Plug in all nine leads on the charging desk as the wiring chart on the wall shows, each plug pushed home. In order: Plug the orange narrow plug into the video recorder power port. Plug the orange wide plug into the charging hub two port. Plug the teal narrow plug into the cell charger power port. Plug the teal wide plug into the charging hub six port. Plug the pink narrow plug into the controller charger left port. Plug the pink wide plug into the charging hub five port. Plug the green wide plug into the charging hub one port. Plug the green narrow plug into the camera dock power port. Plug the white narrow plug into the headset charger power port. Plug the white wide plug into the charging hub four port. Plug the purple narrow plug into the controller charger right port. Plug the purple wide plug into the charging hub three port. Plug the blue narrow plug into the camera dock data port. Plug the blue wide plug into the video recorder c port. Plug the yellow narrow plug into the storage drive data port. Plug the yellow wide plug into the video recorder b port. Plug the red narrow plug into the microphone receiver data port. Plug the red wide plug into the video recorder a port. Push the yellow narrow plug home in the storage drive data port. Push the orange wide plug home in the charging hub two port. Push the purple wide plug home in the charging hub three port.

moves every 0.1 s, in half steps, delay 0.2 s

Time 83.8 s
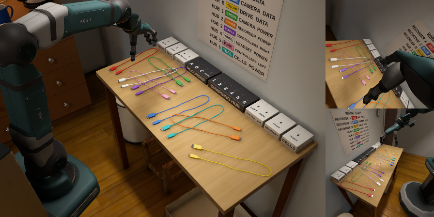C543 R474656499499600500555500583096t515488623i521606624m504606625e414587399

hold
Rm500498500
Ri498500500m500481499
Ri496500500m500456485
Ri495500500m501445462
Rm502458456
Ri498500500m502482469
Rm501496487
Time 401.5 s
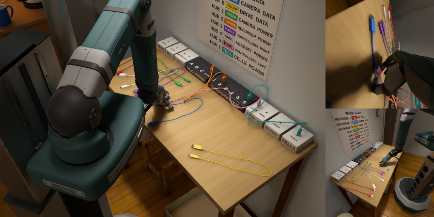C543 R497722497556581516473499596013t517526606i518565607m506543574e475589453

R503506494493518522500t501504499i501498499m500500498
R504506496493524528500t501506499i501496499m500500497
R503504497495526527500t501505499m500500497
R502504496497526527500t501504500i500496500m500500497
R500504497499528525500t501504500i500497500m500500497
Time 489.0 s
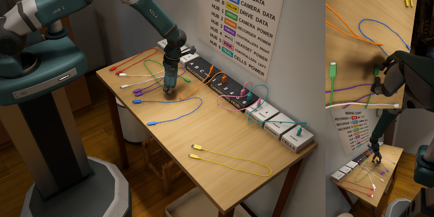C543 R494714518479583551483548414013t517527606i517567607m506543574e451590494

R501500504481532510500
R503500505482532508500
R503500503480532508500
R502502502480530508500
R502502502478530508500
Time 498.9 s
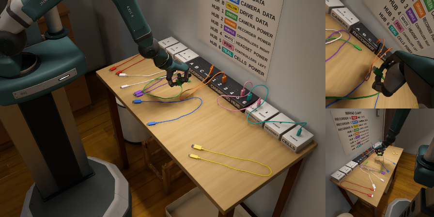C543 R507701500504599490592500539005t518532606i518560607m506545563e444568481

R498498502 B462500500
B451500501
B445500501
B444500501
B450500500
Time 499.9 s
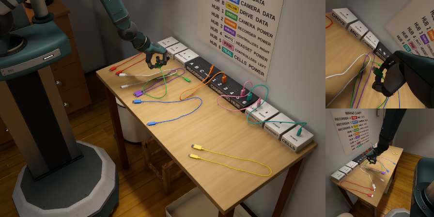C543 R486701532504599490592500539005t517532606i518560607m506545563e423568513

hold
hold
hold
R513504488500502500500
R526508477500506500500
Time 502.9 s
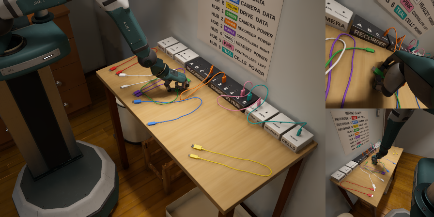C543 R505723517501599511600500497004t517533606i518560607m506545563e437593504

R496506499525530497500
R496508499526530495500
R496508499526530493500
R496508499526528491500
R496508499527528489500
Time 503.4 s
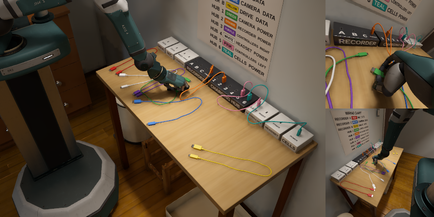C543 R505723517510595531595499470004t517533605i518561607m506545563e437594503

R496508499527526488500
R496508501526524485500
R498508502526522483500
R498508502528522484500
R498508500529520482500
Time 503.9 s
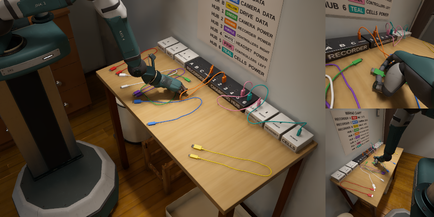C543 R505723518529583548586499448004t517534605i518561607m506545563e438598503

R498508500527518479500
R498508500527516479500
R498508500518510485500
hold
hold
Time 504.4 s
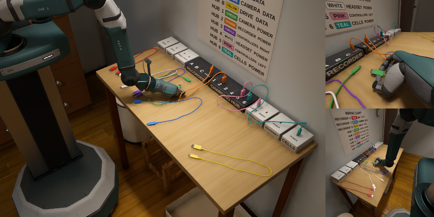C543 R506722518551563559576500435005t517533606i518561607m506545563e440606503

hold
hold
Ri501493496
R498506502t500507497i501491495
R498500502i502491495
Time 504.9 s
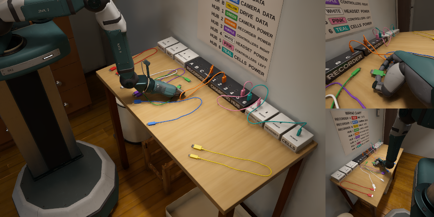C543 R506722518552562559576499435005t518533606i518561607m506544562e440606503

R498490502500500502500t500508497i502490495
R498476502489494502500
R500462502479488502500t501506498i502491496
R502456502473484502500t501507498
R502456500469482503500
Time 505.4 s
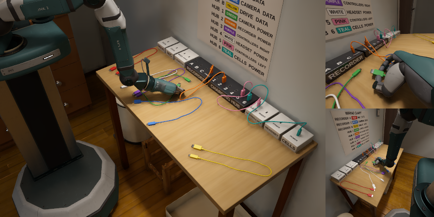C543 R506718518548567556579495438004t517533606i519560607m506545563e439600502

R506456501469480503500i501491495
R510456500469480503500
R516458500469480503500
R519462498471480504500
R523464497471480504500
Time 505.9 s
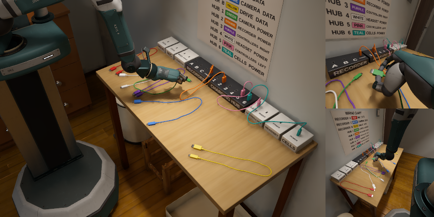C543 R508707517538582542588482457005t517533607i519560608m506545563e435587502

R527464498471480504500t502508497
R531468499471478504500
R534472501471478504500t501509496
R536478502471478504500
R538482502471478504500
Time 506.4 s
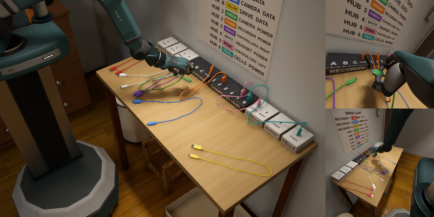C543 R515699516528593524595476481005t518533607i519560608m506545563e432579502

R538486502471476504500
R540490505472476504500
R542492505473476502500
R542494505473476502500
R541494507473476502500
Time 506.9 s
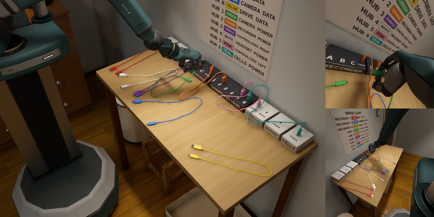C543 R526696517522597504597478508004t517533606i519560608m506545563e433581503

R541494507473476502500
R543496507475476503500
R543496507475474503500
R543498507473474502500
R543500507475474503500
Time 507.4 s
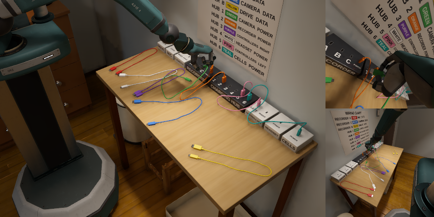C543 R537694518521597484593486535004t517533606i519560608m506545563e435588504

R545504508475474501500
R545512510475474501500
R541532511479478502500
R535550510485484501500
R523552509
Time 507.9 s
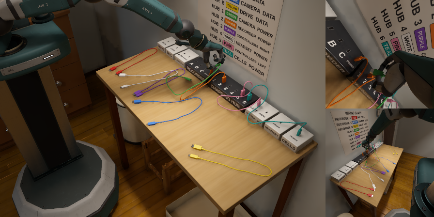C543 R549697519524592468582498558004t517533606i519560608m506545563e439604506

R511542506
R505522505500498498500t502510495
R502508502
hold
hold
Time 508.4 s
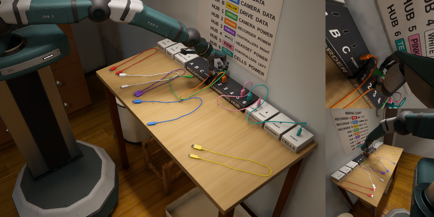C543 R553706521525591466579500561004t518533606i519560608m506545563e440618507

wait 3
R500498502
hold
R500500500500500500500
hold
hold
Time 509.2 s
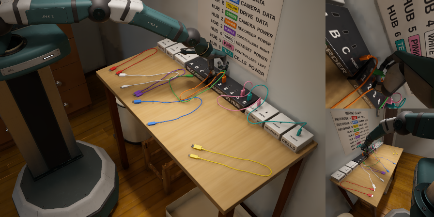C543 R553706521526591466579500561004t518533606i519560608m506545563e440618507

R500500500500500498500
R503510495504504493500t500509496i500492496
R506518489507506487500t500508496
R506518491505506489500t500508497
R503512497
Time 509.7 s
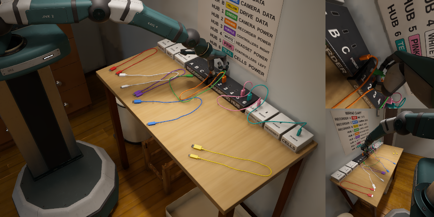C543 R553708520528590468580496559004t518533606i518560608m506545563e440619506

R498510502500500500500t501507497i502493497
R496508501i501493497
R495506503
R495506505
R495504505503502503500
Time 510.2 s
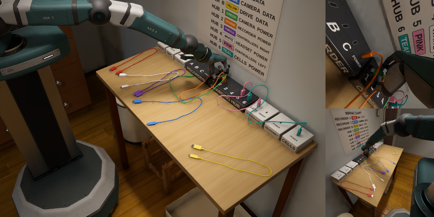C543 R554710520531590469581492558004t517533606i518560608m506545563e440620506

R493504505505506505500
R493504505507508506500
R492504507507508506500
R490506508507506506500
R490506510507506506500
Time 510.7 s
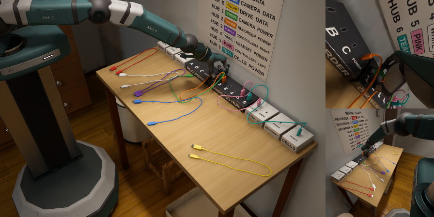C543 R553710521527592472584492554004t517533606i518560608m506545563e440619506

R490508510
R490508508
R490510510500498502500
R492510510
R492510508
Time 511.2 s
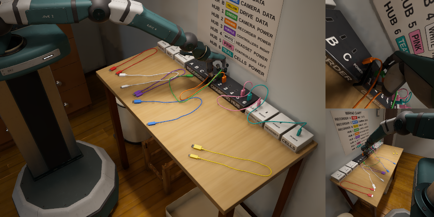C543 R551710523524594475586492551005t517533606i518561609m506545562e440617507

hold
hold
hold
R495508505t502510495i502490494
R494510507t502511495i502488494
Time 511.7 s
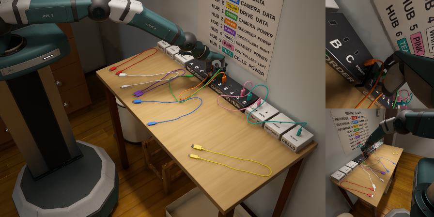C543 R550710524524594475585492552005t517533606i518561609m507545561e440617508

R495512505
R495514503
R495518503t503512494i503488493
R494520501
R494522501
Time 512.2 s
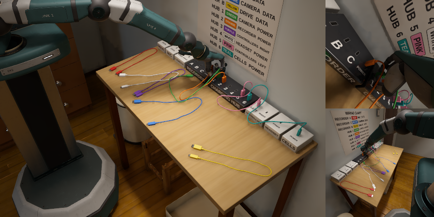C543 R550710524524594475585492552005t516533606i518560609m507545561e440617508

R494524501
R494522501
R492526500
R492530500
R492532500
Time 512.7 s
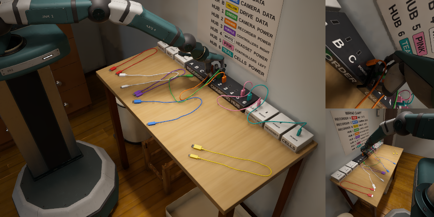C543 R550711524525594475585492552005t516533606i520560609m507545561e440619508

hold
hold
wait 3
R494516499
R498504500
R500500500
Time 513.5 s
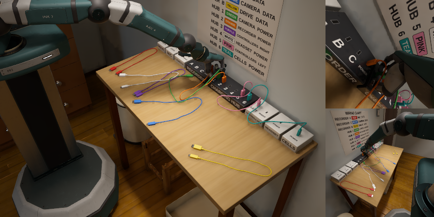C543 R550711524525594475585491552005t516533606i520560608m506546560e440619508

hold
hold
R497500503t502510495i500490494m500500502
R495498505t501503499i499497497m500500504
R492494510500498500500t501496499i498506499m500498510
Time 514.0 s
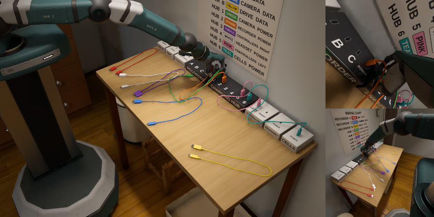C543 R550711524523594474585493552005t516533606i520560609m507545561e440618508

R491486514t501491501i499510499m500498512
R491474512500498500500t500490501i497510500m500499510
R494460511i498505500m500501504
R494444509
R491434502
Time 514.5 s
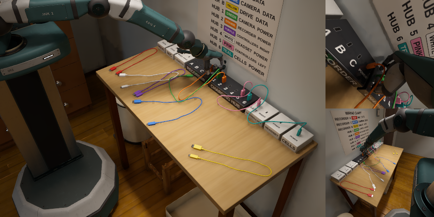C543 R548707527524594475584493553017t517525607i517570608m507543574e439611509

R472438486507510504500
R448450466514522509500
R434468455518526510500
R429488450518528510500
R436504445518528510500
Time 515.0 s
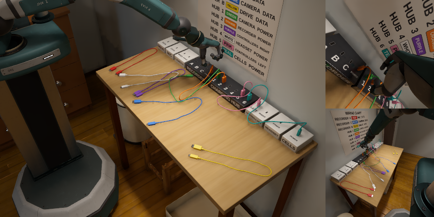C543 R540693523519596480589492544019t517523607i517570608m507544574e435589506

R448510439517530508500
R463508435517530508500
R478506432515530507500
R493506429515530507500
R502506425515530507500
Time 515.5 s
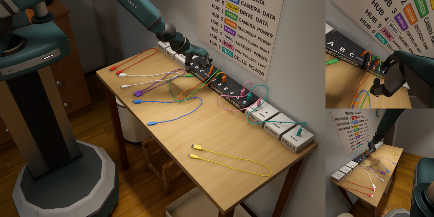C543 R526693509508599492598493518019t517523607i517570608m507544574e432580499

R506504424513530505500
R506502424513530505500
R509502422514530503500
R508504426512528503500
R504502452508518502500
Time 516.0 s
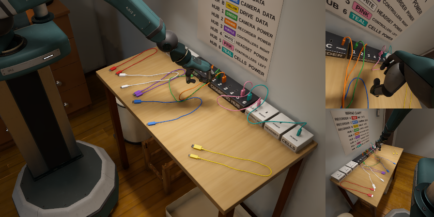C543 R527695490502600504599498489019t517523607i517570608m507544574e433582489

hold
hold
hold
R475512531498494500500t501505499i501495500
R449526567498486500500
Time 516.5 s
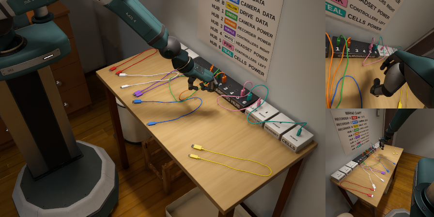C543 R528695482502600509598500478019t517523607i517570608m507544574e433583487

R435530582498484502500i501495500
R435530582498482502500t500502500i500497500
R437532580498482502500
R439532583498482500500t500502500
R439536583498482500500t500499499i500498499
